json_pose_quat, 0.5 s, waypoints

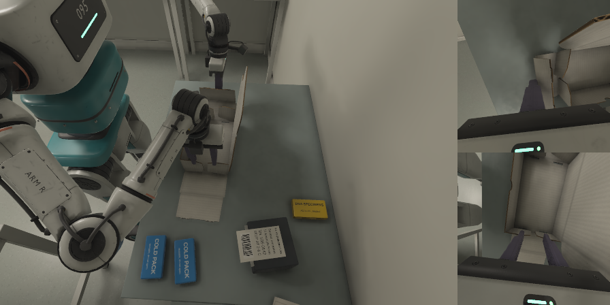R 390 -150 85, 2 9 -100, 100 -5 1, 52. L 419 166 52, -2 -15 -99, -8 -99 15, 0. Base. Camera 474 -518 703, -1 54 -84, 100 3 0
{"right": {"position": [0.390, -0.150, 0.085], "rotation": [0.026, -0.723, -0.689, -0.038], "gripper": 0.052}, "left": {"position": [0.419, 0.166, 0.052], "rotation": [0.075, 0.996, -0.042, -0.005], "gripper": 0.000}, "base": [0.000, 0.000, 0.000]}

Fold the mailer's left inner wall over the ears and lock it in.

{"right": {"position": [0.389, -0.152, 0.071], "rotation": [0.031, -0.724, -0.688, -0.030], "gripper": 0.053}, "left": {"position": [0.417, 0.129, 0.081], "rotation": [0.270, 0.962, -0.041, -0.013]}}
